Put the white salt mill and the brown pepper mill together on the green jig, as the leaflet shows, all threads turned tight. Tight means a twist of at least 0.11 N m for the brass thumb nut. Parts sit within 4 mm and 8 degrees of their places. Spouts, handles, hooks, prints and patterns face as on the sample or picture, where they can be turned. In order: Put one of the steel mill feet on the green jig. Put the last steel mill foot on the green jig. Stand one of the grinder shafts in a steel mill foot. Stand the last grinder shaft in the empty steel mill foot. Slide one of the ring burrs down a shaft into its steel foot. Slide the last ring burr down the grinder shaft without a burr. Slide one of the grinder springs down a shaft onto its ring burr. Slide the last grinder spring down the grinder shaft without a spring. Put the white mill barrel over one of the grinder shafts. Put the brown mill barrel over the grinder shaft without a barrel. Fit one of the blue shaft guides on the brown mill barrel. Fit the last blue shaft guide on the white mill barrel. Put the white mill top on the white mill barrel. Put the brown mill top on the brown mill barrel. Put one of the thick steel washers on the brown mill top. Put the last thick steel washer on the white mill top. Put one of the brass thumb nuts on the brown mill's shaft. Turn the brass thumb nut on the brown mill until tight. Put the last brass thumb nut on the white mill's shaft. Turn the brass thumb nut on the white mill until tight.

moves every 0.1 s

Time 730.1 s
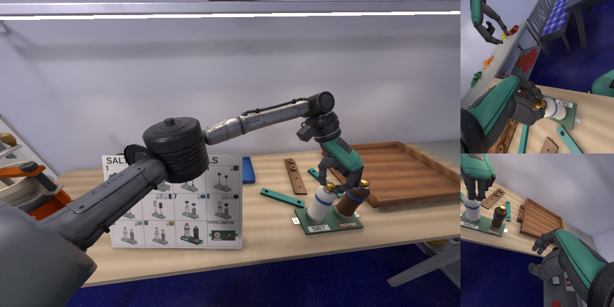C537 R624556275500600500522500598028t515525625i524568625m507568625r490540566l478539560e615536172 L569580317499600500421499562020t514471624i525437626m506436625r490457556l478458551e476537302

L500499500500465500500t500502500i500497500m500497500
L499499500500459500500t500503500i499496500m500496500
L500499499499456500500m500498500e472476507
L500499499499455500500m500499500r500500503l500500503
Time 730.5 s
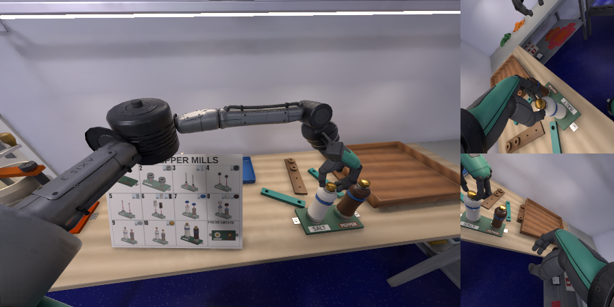C537 R625556275500600500522500598028t515525625i524568625m507568625r490540566l478539560e616536172 L569579317499600500400499505026t514473624i524433626m506433625r490457556l478458551e463530307

L501499499500456500500i500499500r500502506l501502505
L501499499500456500500t501501500m500499500r500501504l501502506
Re500499500 L500500499499455500500r500502505l500501503e509482494
L500499499499453500500r500502503l500500502e517498495
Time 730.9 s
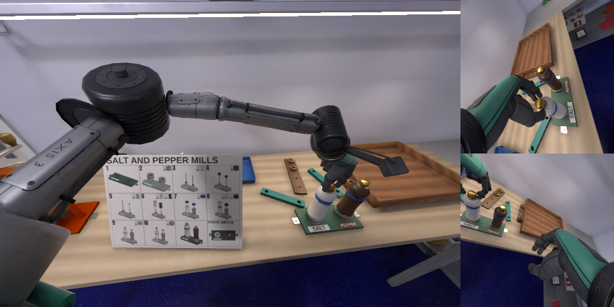C537 R625556275500600500522500598028t515525625i524568625m507568625r490540566l478539560e615537172 L568580317499600500417499444027t515474624i524432626m506432625r490459563l478460557e462518305

L501499500500450500500r500502503l500500502
L500500500500447501500r500500502e534507490
L500500500500450501500e537524491
L500501500500455501500t500499500i500502500m500501500r500500501l501501501e534537491
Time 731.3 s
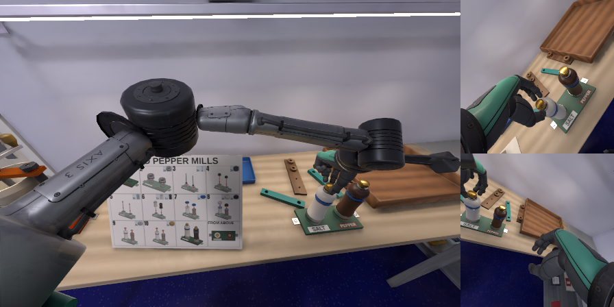C537 R625556275500600500522500598028t515525625i524568625m507568625r490540566l478539560e615536172 L569580318500600501475501403028t515474624i524432626m506432625r490460565l478460559e474522302

L500502500499466501500t500496500i500506500m500504500r500500501
L499501499499477501500
L499500499500487501500t500496500i500506500m500504500
Lt500496500m500504500
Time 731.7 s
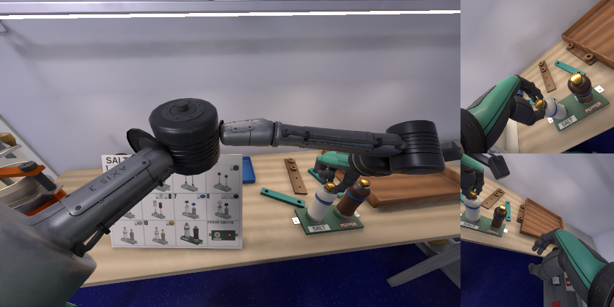C537 R624556275500600500522500598028t515525625i524568625m507568625r490540566l478539560e615536172 L569579317500600501505501400019t515471624i524438626m506436625r490460566l479461559e483528298

Lt500497499i499503499m500501500
Lt501486496i498507497m500505498r500499498l500500498
Lt502481493i498510496m500507496r500500497
Lt502485496i499508498m500505498r500500497l501500497
Lt502483494i499510497m500507497r500500497
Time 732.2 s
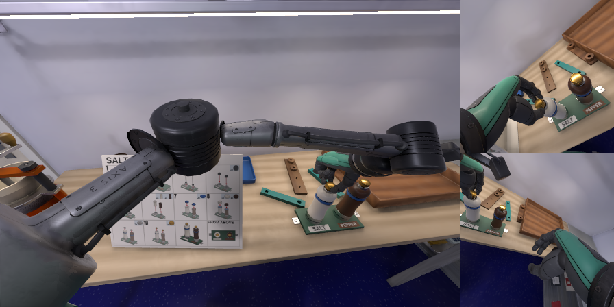C537 R624556275500600500522500598028t515525625i524568625m507568625r490540566l478539560e615536172 L569579317500600501505501400016t515469624i524439625m506438624r490460564l479461558e484528298

L501500500t503479493i498512496m500508497r500500497l501500498
Lr500500497l500500498
Lt503478492i497513495m500510496r500500497l500500498
Lt502479493i497513496r500500497l500500498
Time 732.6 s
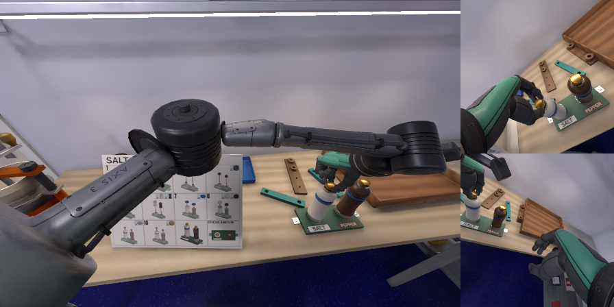C537 R624556275500600500522500598028t515525625i524568625m507568625r490540566l478539560e615536172 L569579317500600501505501400015t515468624i524439625m506438624r491460560l479461555e484528298

hold
L499500499499502500500t503480493i498512496m499509497r500499498l500499498
L499500499499509500500t503481494i498511496m499508497
L499500500500516500500t502482494m500507497
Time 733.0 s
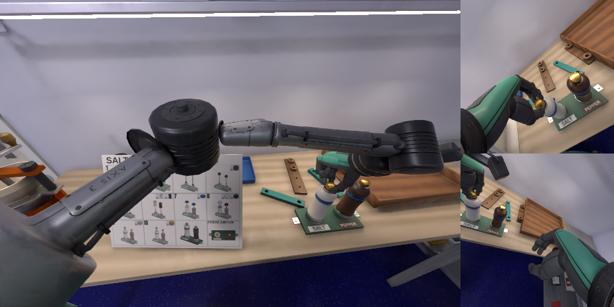C537 R624556275500600500522500598028t515525625i524568625m507568625r490540566l478539560e615536172 L569579317500600500502500400015t515469624i524439626m506438625r491460558l479460552e482528299

L499500501500522500500t502483495i498510497r499499499l500499499
L499500500500525499500t502484495m500506498
L499500500500527499500t502483495r499499499l500499499
L499500500500524500500t502481493i498511496m500507497r500499499
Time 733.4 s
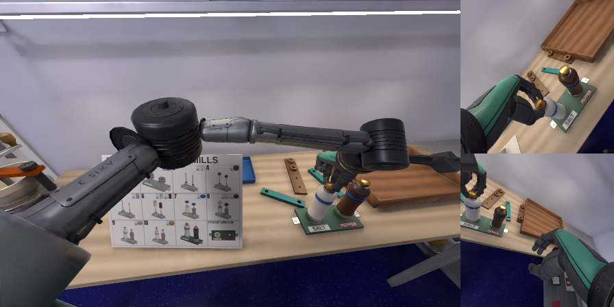C537 R624556275500600500522500598028t515525625i524568625m507568625r490540566l478539560e615536172 L569580317500600500464500407015t515469624i524439626m506438625r490459557l478459551e473529303

L500500501500517500500t502479493i498512496m500508497r500498499
L500499500500511500500
L500499500500509500500t500484495i498510497m500506498
L500500500500509499500
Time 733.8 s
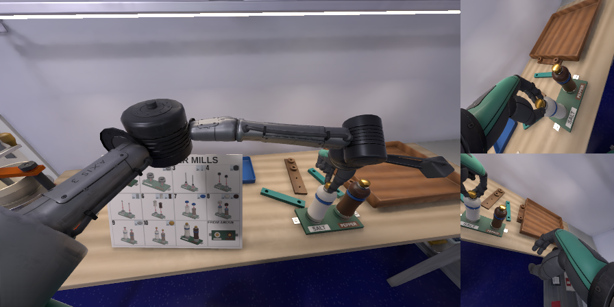C537 R624556275500600500522500598028t515525625i524568625m507568625r490540566l478539560e615536172 L569579317499600501446500416015t517469624i524439626m506439625r490457556l478458551e469530305

L500500500500509499500t500483494i498511496m500506497
L500500500499509500500t500481494i498512496m500507497
L500500500499509500500
L500500500501497500500t499481494
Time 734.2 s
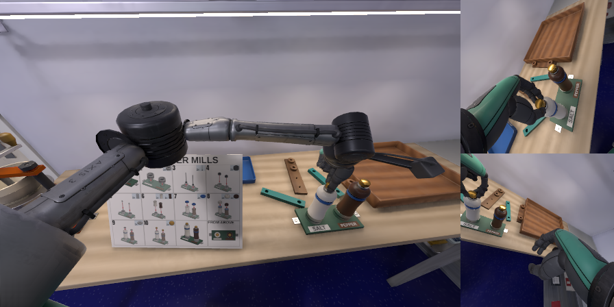C537 R625556275500600500522500598028t515525625i524568625m507568625r490540566l478539560e616536172 L569580317500600500437500423015t517469624i524439626m506439625r490457556l478458551e466531306

L500500500501493500500
hold
hold
hold
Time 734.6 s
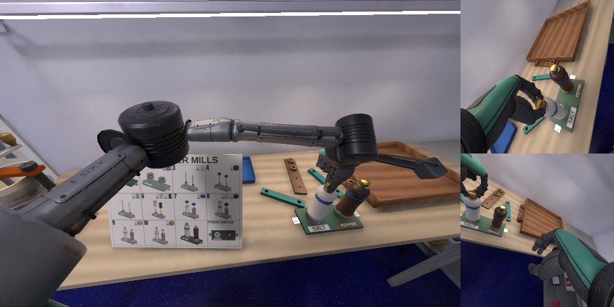C537 R624556275500600500522500598028t515525625i524568625m507568625r490540566l478539560e615536172 L569580317500600501441501420015t517469624i524439626m506439625r490457556l478458551e467531306

L499500500499504500500t499482494i498511496m500506498
L500500500499508500500
L500500500499510499500
L500500499500511499500
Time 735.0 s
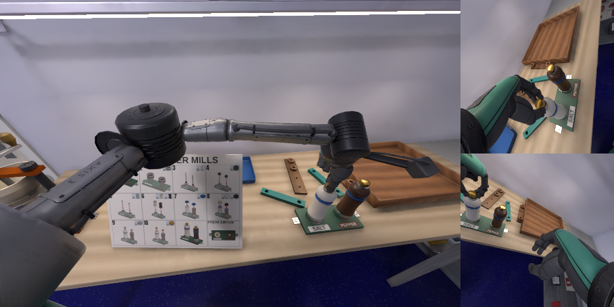C537 R624556275500600500522500598028t515525625i524568625m507568625r490540566l478539560e615536172 L569580317500600500433500425015t517469624i524439626m506439625r490457556l478458551e466532306

L499500500500511500500
L500500500500510500500t497482494
L500500500500507500500
L500500500500505500500
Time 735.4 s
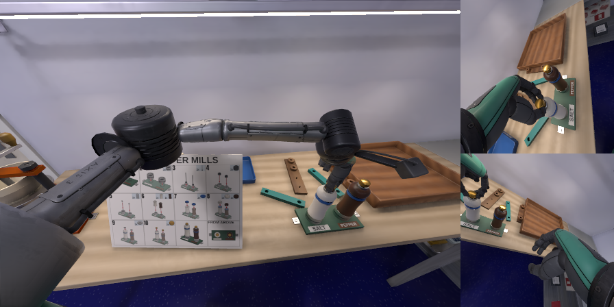C537 R624556275500600500522500598028t515525625i524568625m507568625r490540566l478539560e615536172 L569580317500600500424500436015t518469624i524439626m506439625r490457556l478458551e463533307

L500500500500504500500
L500500500500504500500
L500500500500504500500t495482493
L500500500500504500500
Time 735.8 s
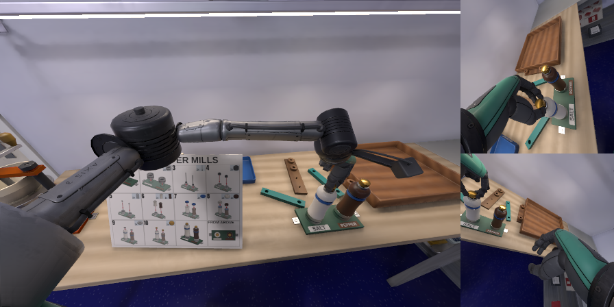C537 R624556275500600500522500598028t515525625i524568625m507568625r490540566l478539560e615536172 L569580317500600500420500440015t518469624i524439626m506439625r490457556l478458551e463533307

L500500500500504500500
L500500500500499500500
hold
Lt494481493
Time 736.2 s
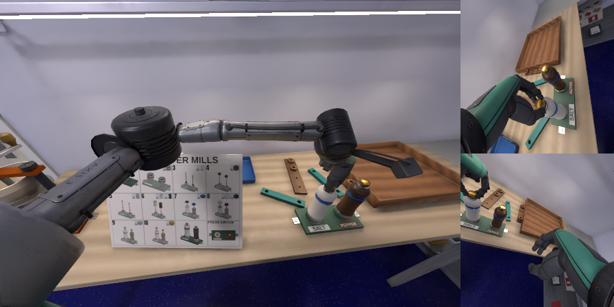C537 R624556275500600500522500598028t515525625i524568625m507568625r490540566l478539560e615536172 L569580317500600500421500439015t517469624i524439626m506439625r490457556l478458551e463533307

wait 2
L500499500500502500500t495477492i498513496m500508497
L500499500500504500500t495476491i497513495m500508496
L500500500500504500500
L500500500500504500500t495477491i498513495
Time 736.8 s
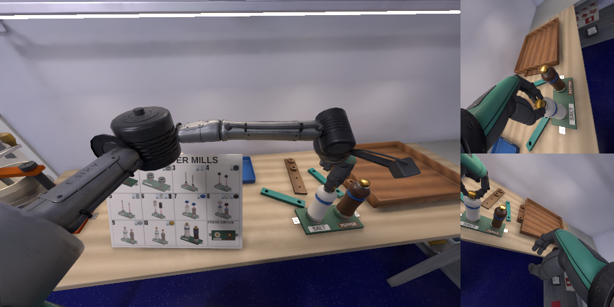C537 R624556275500600500522500598028t515525625i524568625m507568625r490540566l478539560e615536172 L569580317500600500419500442015t517469624i523439626m506439625r490457556l478458551e462534307

Lt495478492m500507497
L499499500
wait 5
Lt494478492i497512496
hold
hold
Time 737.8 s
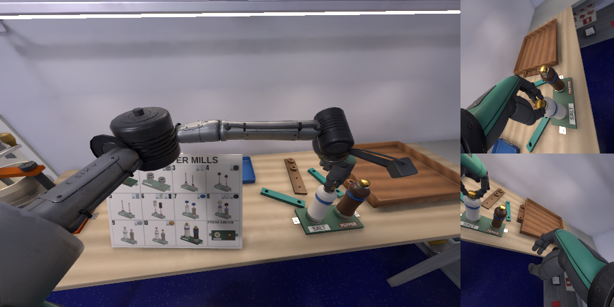C537 R624556275500600500522500598028t515525625i524568625m507568625r490540566l478539560e615536172 L569580317500600500418500443015t516469624i524439626m506439625r490457556l478458551e462534307

L499499500500503500500
L499499500500504500500
L499499500500504500500t494479492m500507497
L500499500500504500500
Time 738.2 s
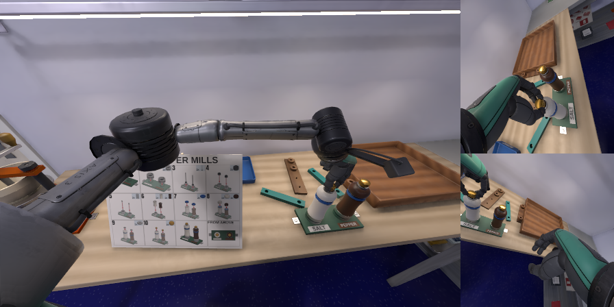C537 R624556275500600500522500598028t515525625i524568625m507568625r490540566l478539560e615536172 L569580317500600500416500446015t516469624i524439626m506439625r490457556l478458551e461534307

hold
hold
Lt495485495i499509497m500505498
Lt498495498i500503499m500502499
Lt500501500i500499500m500499500
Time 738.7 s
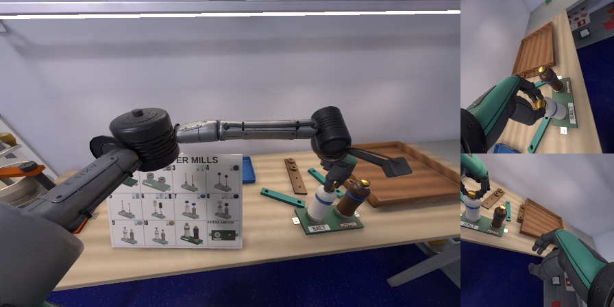C537 R624556275500600500522500598028t515525625i524568625m507568625r490540566l478539560e615536172 L569580317500600500415500448017t517470624i524438626m506438625r490457556l478458551e461534307

Lt500501500i500499500m500499500
Lt499501500i500498500m500498500
Lt499502500i500498500m500497500
Lt498504500i500495500m500495500r500501501l500501501
Lt498504500r500501502
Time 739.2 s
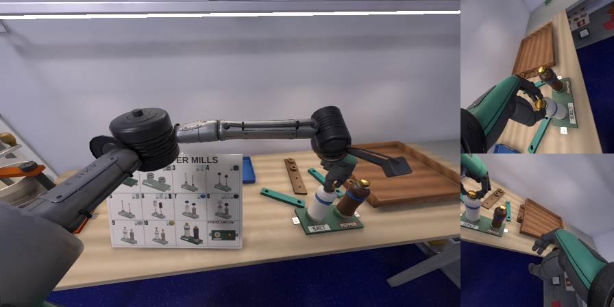C537 R624556275500600500522500598028t515525625i524568625m507568625r490540566l478539560e615536172 L569579317500600500414500448023t517473624i524435626m506434625r490457556l478459551e461534307

Lt499502500r500502506l500502505
Lt499500500r500501504l501501504
Lr500501507l501502504
Lr500501505l501500504
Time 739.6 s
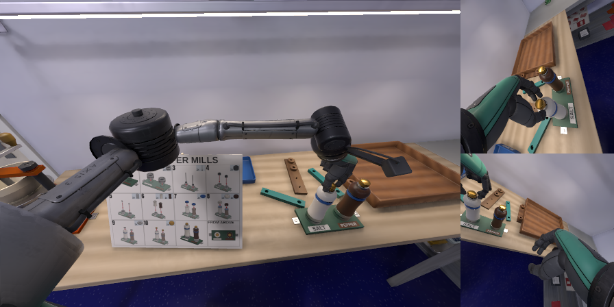C537 R624556275500600500522500598028t515525625i524568625m507568625r490540566l478539560e615536172 L569579317500600500414500449028t515475624i524432626m506432625r490459562l479461556e461534307

Lr500501503
Lr500500502l500500502
Ll500500501
L499499499
L499495499500496500500
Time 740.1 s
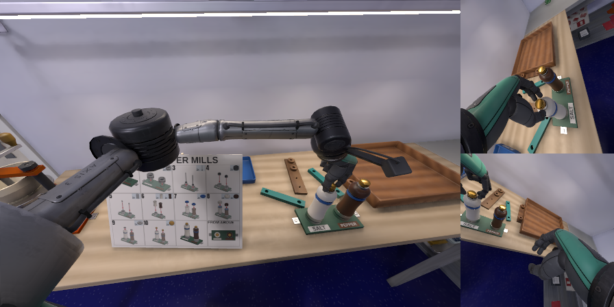C537 R624556275500600500522500598028t515525625i524568625m507568625r490540566l478539560e615536172 L569579317500600500414500449028t515475624i524432626m506432625r490460566l479461559e461534307

L500491500500492500500
L500487500500487500500
L497484500500484500500
L486483497500483500500
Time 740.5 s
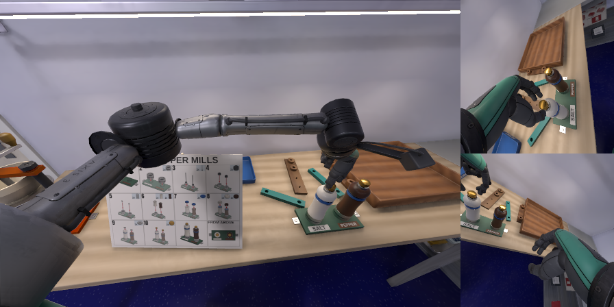C537 R624556275500600500522500598028t515525625i524568625m507568625r490540566l478539560e615536172 L568574317500600500425500434028t515475624i524432626m506432625r490460566l479461559e463531307

L473483496500484501500t500503500i500497499m500497500e486485502
L462483495500484501500t500508500i500492499m500492500e476484503
L455483494499484501500t500514500i500487499m500487500e470488503
L453484493499485500500t500514500i500486500m500486500e467491502
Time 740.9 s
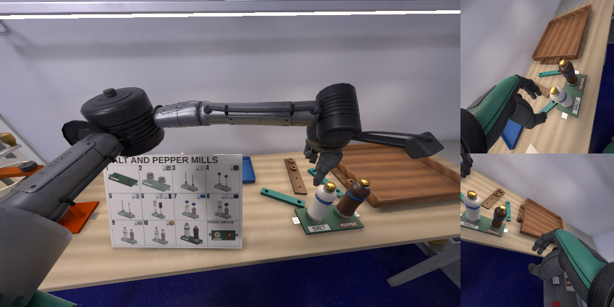C537 R624556275500600500522500598028t515525625i524568625m507568625r490540566l478539560e615536172 L554567315500600500443500418043t515482624i524424625m506424625r490460566l479461559e453526308

L455485494500486501500e469489500
L464489495500488501500
L474492496499491501500
L486496498
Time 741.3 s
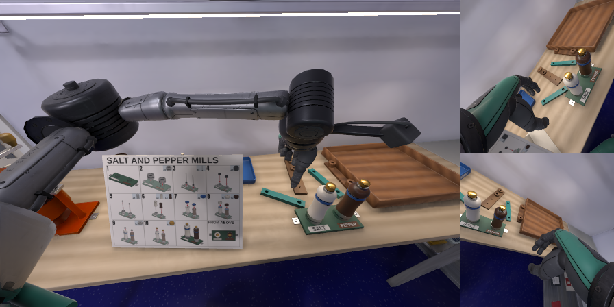C537 R625556275500600500522500598028t515525625i524568625m507568625r490540566l478539560e616537172 L539563313501600501457501410061t515491624i524415625m506415625r490460566l479461559e443523308

L495498499
L499500500500500501500
L500500500
hold
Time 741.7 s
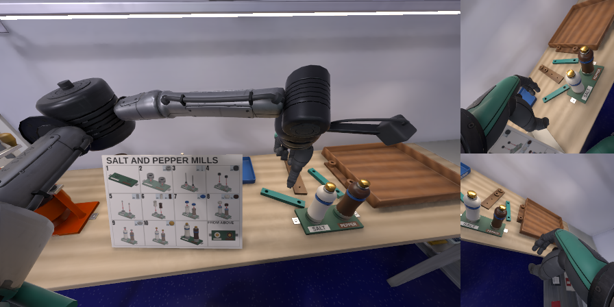C537 R625556275500600500522500598028t515525625i524568625m507568625r490540566l478539560e615536172 L537562313500600500459500409062t515491624i524415625m506415625r490460566l479461559e442522308

hold
hold
hold
hold
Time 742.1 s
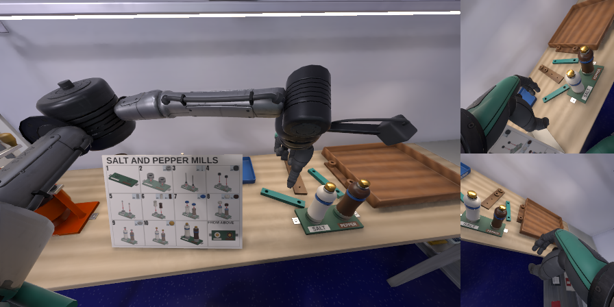C537 R625556275500600500522500598028t515525625i524568625m507568625r490540566l478539560e615536172 L537562313500600500459500409062t515491624i524415625m506415625r490460566l479461559e442522308

hold
hold
hold
hold
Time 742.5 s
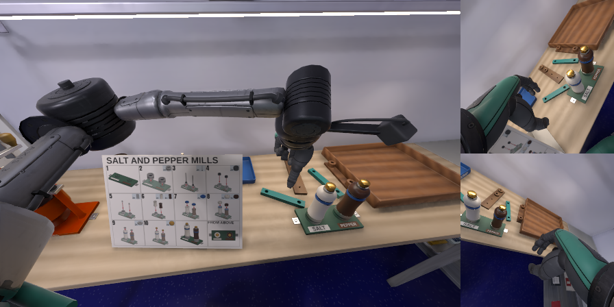C537 R625556275500600500522500598028t515525625i524568625m507568625r490540566l478539560e615536172 L537562313500600500459500409062t515491624i524415625m506415625r490460566l479461559e442522308

done
